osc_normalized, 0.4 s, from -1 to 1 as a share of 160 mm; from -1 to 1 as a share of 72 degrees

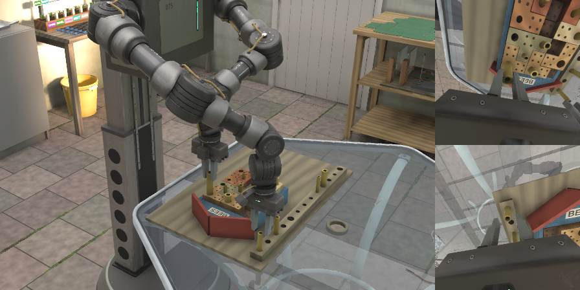R 572 -208 834, 0 0 -100, -100 2 0, 34. L 325 -120 880, 0 0 -100, 100 -2 0, 20. Base. Camera 1184 -1312 1772, -50 72 -47, 82 57 1

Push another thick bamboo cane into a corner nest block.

[0.002, 0.000, -0.101, 0.000, 0.000, 0.000, 0.39, 0.003, -0.001, -0.216, 0.000, 0.000, 0.000, 1.00, 0.000, 0.000, 0.000]
